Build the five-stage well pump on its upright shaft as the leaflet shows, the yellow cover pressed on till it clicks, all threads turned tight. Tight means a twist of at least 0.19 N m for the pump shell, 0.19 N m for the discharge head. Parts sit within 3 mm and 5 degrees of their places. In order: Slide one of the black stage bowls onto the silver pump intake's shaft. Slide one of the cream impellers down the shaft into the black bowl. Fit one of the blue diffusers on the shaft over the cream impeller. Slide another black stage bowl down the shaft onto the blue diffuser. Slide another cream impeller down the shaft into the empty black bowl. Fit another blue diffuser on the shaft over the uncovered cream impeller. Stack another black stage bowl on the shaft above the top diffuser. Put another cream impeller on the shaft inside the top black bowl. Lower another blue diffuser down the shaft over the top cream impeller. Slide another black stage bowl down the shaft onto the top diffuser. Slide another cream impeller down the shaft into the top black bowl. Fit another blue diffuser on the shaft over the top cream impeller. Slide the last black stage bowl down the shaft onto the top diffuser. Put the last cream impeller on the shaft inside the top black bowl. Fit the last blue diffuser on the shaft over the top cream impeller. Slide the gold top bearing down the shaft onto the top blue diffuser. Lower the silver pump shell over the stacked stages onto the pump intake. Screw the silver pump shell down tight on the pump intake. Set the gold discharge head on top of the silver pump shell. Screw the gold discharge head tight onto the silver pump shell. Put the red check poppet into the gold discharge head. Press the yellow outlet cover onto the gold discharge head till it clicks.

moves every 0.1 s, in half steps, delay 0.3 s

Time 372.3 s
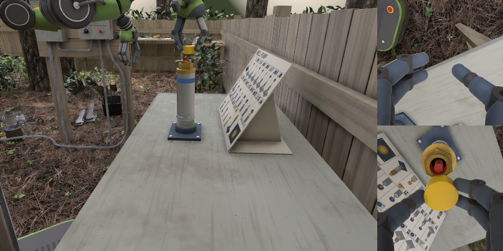C522 R500520469500600499413501549032t500475645i512524647m488523646e425493422 L433545557500600500557500582029t500524645i512477647m488477646e349497498

R493508489
R497514497
R498520499
R498520499
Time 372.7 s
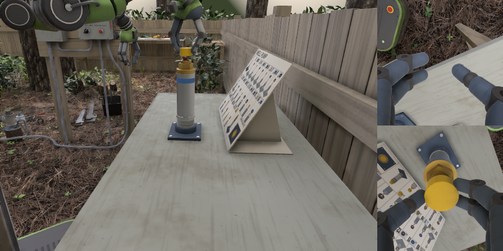C522 R498521463497600499413498549030t500476644i512524647m488523646e423495419 L433545557500600500557500582029t500524645i512477647m488477646e349497498

R498516499
R498510499
hold
hold
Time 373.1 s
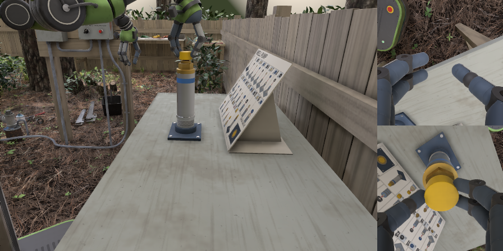C522 R498524463497600499413498549030t500476644i512524647m488523646e422495418 L433545557500600500557500582029t500524645i512477647m488477646e349497498

hold
R498506499502500501500
R498512499
R497520497
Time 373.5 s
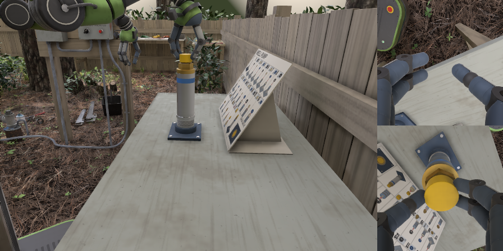C522 R498526463497600499413498549030t500476644i512524647m488523646e422495418 L433545557500600500557500582029t500524645i512477647m488477646e349497498

R497524497
R497528497
R498530499t500537479i500467485
R498528499
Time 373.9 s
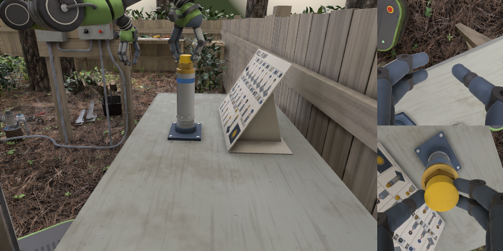C522 R498527463497600500413498549030t500476644i512524646m488523646e421495417 L433545557500600500557500582029t500524645i512477647m488477646e349497498

R498526499
R498514499
R498504499
R498502499
hold
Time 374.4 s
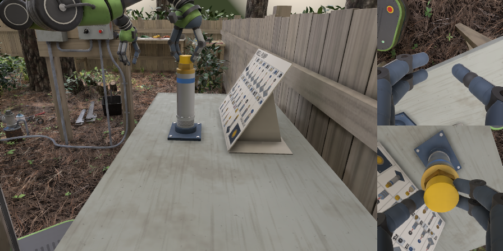C522 R498527463497600500413498549030t500476643i512524646m488523646e422495417 L433545557500600500557500582029t500524645i512477647m488477646e350497498

hold
R498504499500500500500
hold
hold
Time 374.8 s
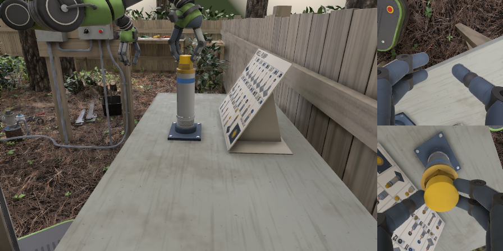C522 R498527463496600500413497549030t500476643i512524646m488523646e422495417 L433545557500600500557500582029t500524645i512477647m488477646e350497498

R498500499
R498496499
hold
R498496499
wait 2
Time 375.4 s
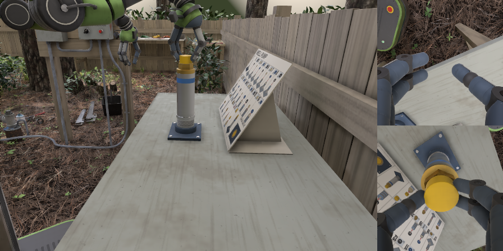C522 R498527463496600500413497549030t500476643i512524646m488523646e422495417 L433545557500600500557500582029t500524645i512477647m488477646e350497498

Rt500520493i500482495m500483495
R498494499t500501500i500499500m500499500
Rt500499500i500501500m500501500
R498490499t500498500i500502500m500502500
R498472499t500497499i500503499m500503499
R497448497t500492500i500509499m500509499
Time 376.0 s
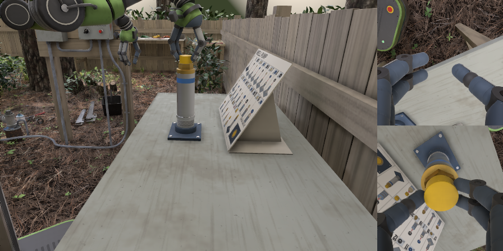C522 R498527463496600500413497549034t500474644i512525647m488524647e422495417 L433545557500600500557500582029t500524645i512477647m488477646e349497498

R491422495t500482501i500517500m500519500
R485408490t500486501i500514500m500515500
R472412467t500492501m500509500
R464430440t500498501
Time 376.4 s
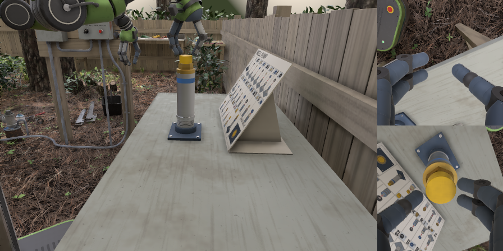C522 R498523463496600500413497549041t500470644i512529646m488528646e422495418 L433545557500600500557500582029t500524645i512477647m488477646e349497498

R468458410i500501500
R480478391t500499500
R488492382
R491498384
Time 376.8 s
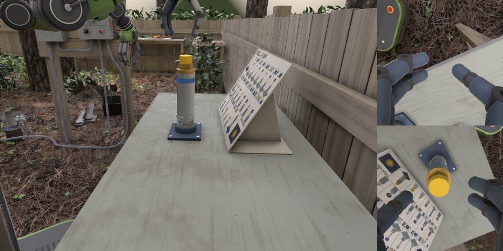C522 R493507456497600500413497549069t500457645i512543646m488543646e423495418 L433545558500600499557500582029t500524645i512477647m488477646e349497498

R490500402
R490500423
R494500454
R495500478
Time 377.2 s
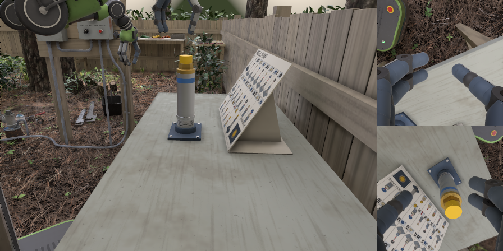C522 R491505436496600500413497549070t500456645i512543646m488543646e416497410 L433545557500600500557500582029t500524645i512477647m488477646e349497498

hold
hold
hold
hold
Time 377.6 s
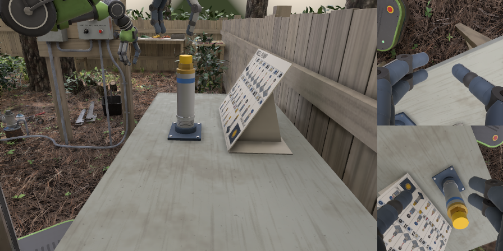C522 R490505429496600500413497549070t500456645i512543646m488543646e412497407 L433545557500600500557500582029t500524645i512477647m488477646e350497498

hold
hold
hold
hold
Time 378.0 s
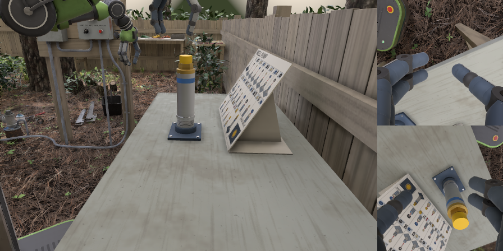C522 R490505429496600500413497549070t500456645i512543646m488543646e412497407 L433545557500600500557500582029t500524645i512477647m488477646e350497498

hold
hold
hold
hold
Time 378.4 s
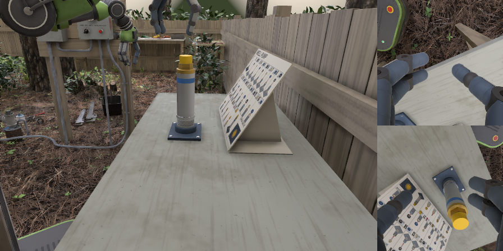C522 R490505429496600500413497549070t500456645i512543646m488543646e412497407 L433545557500600500557500582029t500524645i512477647m488477646e349497498

done
